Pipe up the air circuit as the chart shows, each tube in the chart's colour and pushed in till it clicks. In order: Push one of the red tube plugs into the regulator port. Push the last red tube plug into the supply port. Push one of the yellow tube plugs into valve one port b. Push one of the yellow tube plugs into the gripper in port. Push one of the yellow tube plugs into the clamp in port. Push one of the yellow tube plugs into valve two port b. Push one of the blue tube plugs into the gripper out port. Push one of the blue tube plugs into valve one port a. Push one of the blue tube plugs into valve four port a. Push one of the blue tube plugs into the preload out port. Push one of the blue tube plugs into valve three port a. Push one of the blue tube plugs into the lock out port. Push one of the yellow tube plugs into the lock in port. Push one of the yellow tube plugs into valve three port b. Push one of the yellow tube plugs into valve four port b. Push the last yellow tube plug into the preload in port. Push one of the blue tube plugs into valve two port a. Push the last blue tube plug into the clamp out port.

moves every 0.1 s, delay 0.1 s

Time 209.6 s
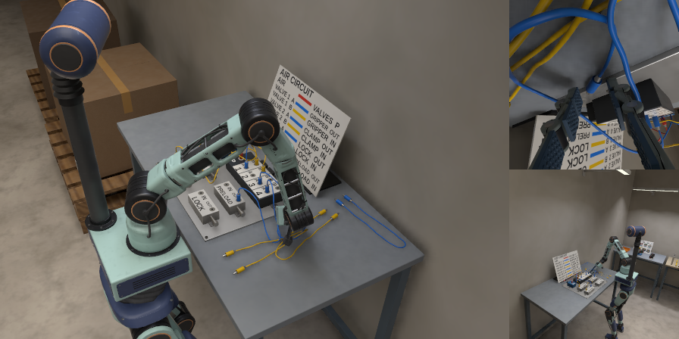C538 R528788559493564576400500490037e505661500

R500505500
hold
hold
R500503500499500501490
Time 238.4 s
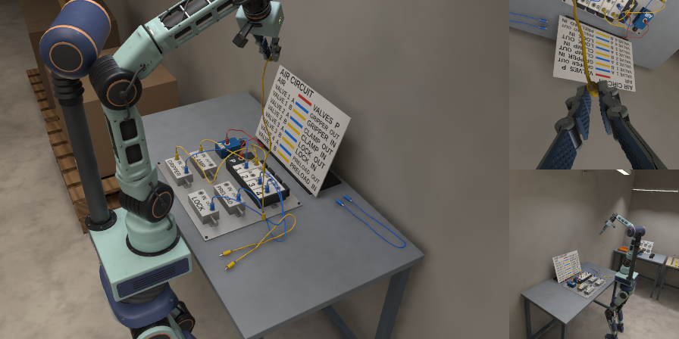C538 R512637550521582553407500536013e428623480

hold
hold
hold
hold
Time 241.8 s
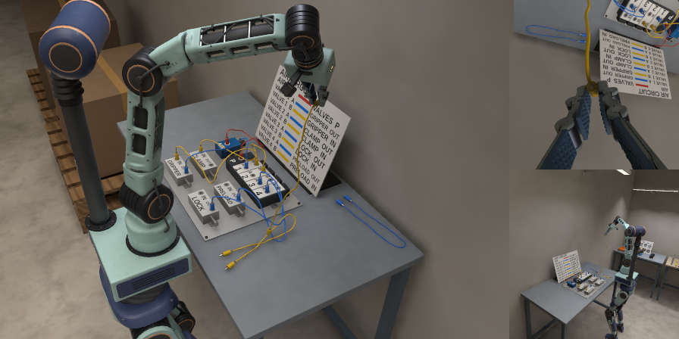C538 R540654513519586548407500536013e446623497

R492547508483484505500
R484542514483483504500
R477538521483482503500
R472535527483482502500
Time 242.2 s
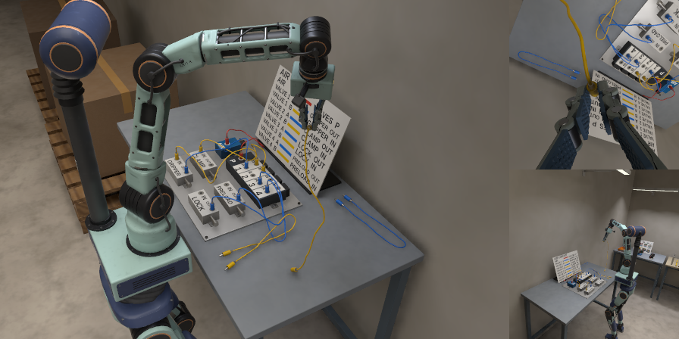C538 R534673519504596527401500512013e445624500

R468531529484483501500
R466529529485484500500
R465529530486484499500
R464530531487484498500
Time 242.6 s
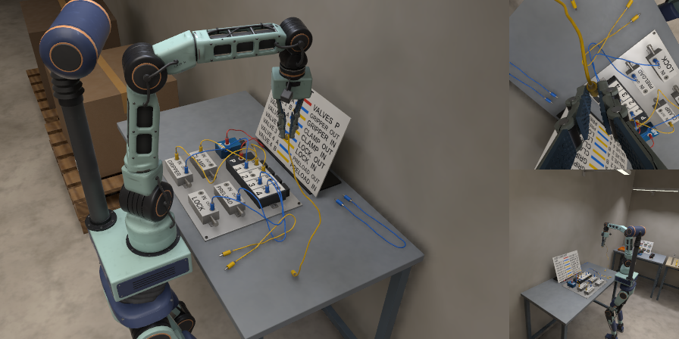C538 R520686532500600505401501487013e439623495

R464530530488485498500
R464532529488485498500
R465534528489485497500
R465535526489486496500
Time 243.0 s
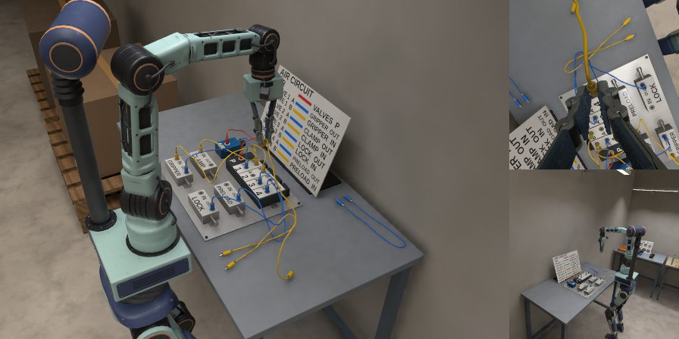C538 R505700545505599486407500464013e437622495

R465535525490486495500
R464535526491486495500
R462535526491487495500
R461533526492488495500
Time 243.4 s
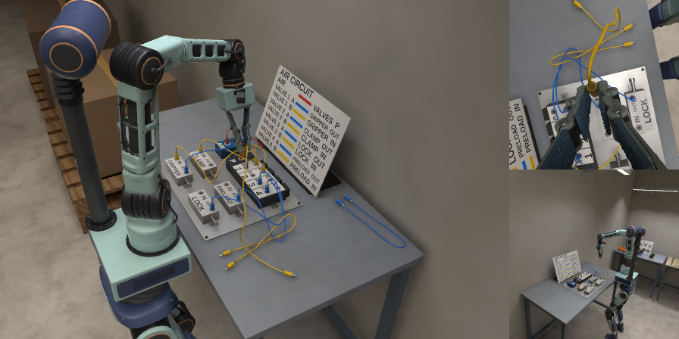C538 R489716556517595474416501446013e435623502

R460532527493488495500
R459530527493489495500e488505532
R459528528494489495500
R458527529494489495500
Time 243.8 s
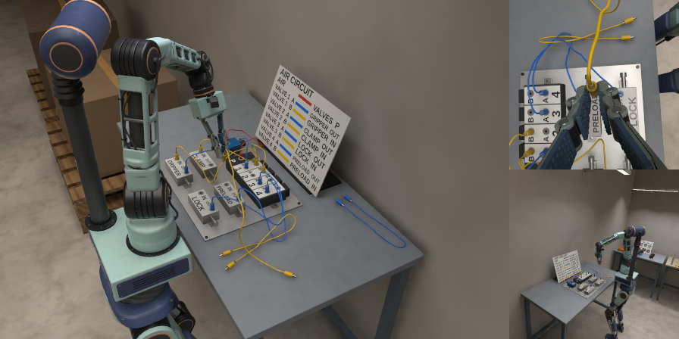C538 R471729568531589467427500432013e431625516

R458526529495490495500
R458528529495490495500e484515537
R460529527495490495500e483518537
R466537523495490494500
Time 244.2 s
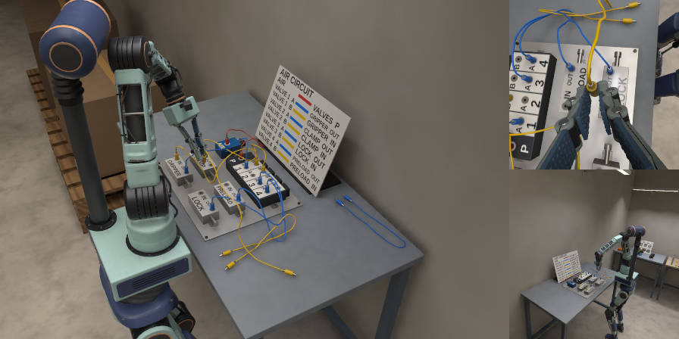C538 R451743582545582465439500421013e423632533

R474544517496490494500
R490547506497492495500
R506544497499495497500
R514536492500497499500
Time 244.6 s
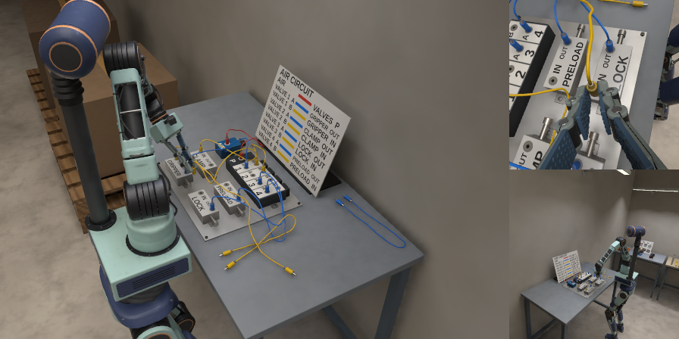C538 R449763584554577466447500415013e415643547

R513527492
R508515495500499500500
hold
hold
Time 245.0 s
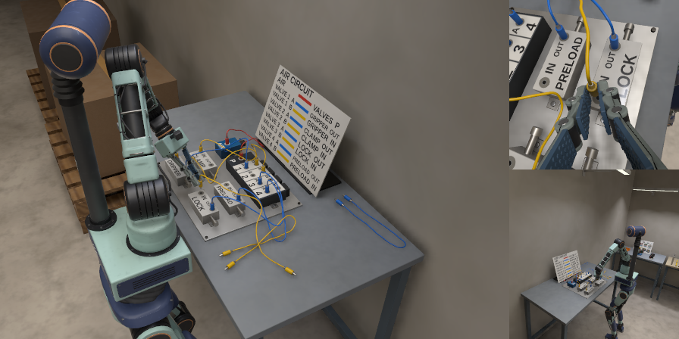C538 R452768582555577467448500414013e415645550

hold
R499505500
R498510500
R498511500
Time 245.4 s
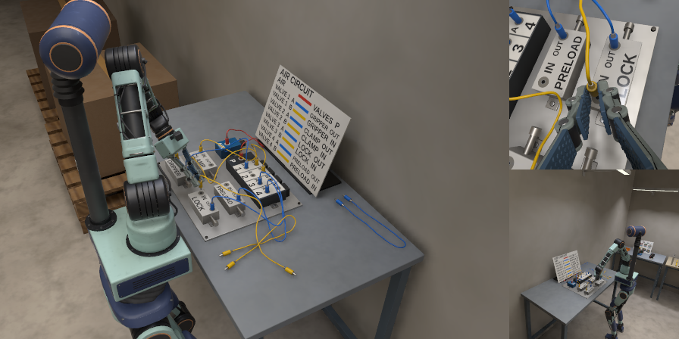C538 R451771582555577467448500414013e414647552

R499508501
R500507500
R501507500
R500507500
